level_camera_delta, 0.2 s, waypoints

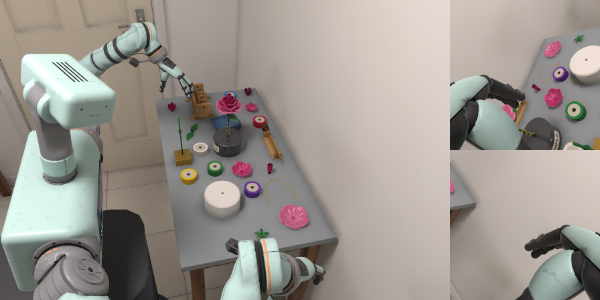R 136 649 335, 1 100 1, 88 -1 47, 81, tips 13 -10 103, 18 89 104, 3 90 105. L -156 649 1013, 0 100 0, -95 0 31, 81, tips 13 10 103, 18 -89 104, 3 -90 105. Base. Camera 1754, 1 67 75, 100 -1 0

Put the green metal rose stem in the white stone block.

R505503502500500500500t500500500i500500500m500500500 L505502501500500500500
